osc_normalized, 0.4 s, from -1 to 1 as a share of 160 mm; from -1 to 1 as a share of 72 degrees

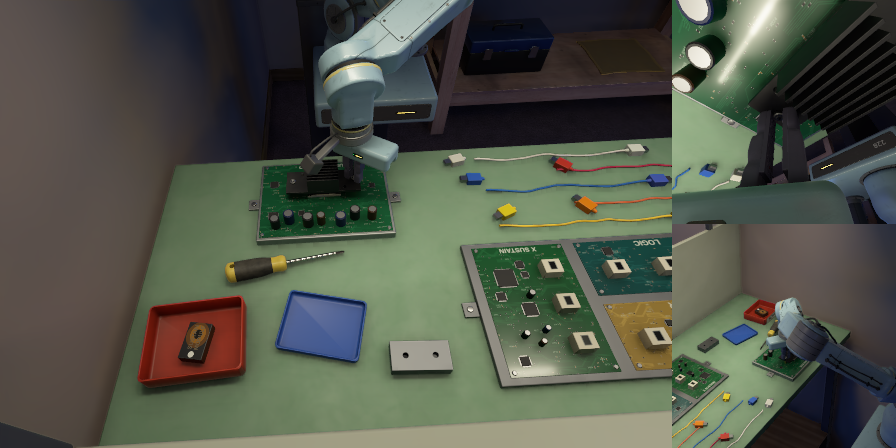R 543 -40 52, 0 0 -100, -57 -82 0, 9. Camera 1055 -79 570, -61 1 -79, 5 100 -3

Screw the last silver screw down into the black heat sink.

[-0.002, -0.001, 0.000, 0.003, -0.001, -0.058, 1.00]
